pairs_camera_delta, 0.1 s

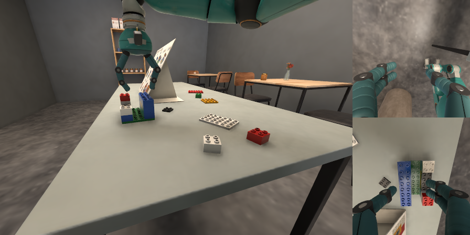R -115 -101 415, -1 94 34, -92 12 -36, 60, tips 0 -39 145, 12 38 147, -12 39 147. L -457 -30 -48, 0 94 35, 91 -15 39, 60, tips 0 39 145, 12 -38 147, -12 -38 147. Base. Camera 151, 0 -94 -35

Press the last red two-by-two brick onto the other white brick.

R: position x=+53 y=+11 z=-28 rotation rx=+0.0 ry=-1.2 rz=-1.0 grip=+1 thumb thumb_x=+0 thumb_y=+0 thumb_z=+0 index index_x=+0 index_y=+0 index_z=+0 middle middle_x=+0 middle_y=+0 middle_z=+0 | L: position x=+0 y=+0 z=+0 rotation rx=+0.0 ry=+0.0 rz=+0.0 thumb thumb_x=+0 thumb_y=+0 thumb_z=+0 index index_x=+0 index_y=-1 index_z=+0 middle middle_x=+0 middle_y=-1 middle_z=+0 | base forward=+0 left=+0 turn_left=+0.0
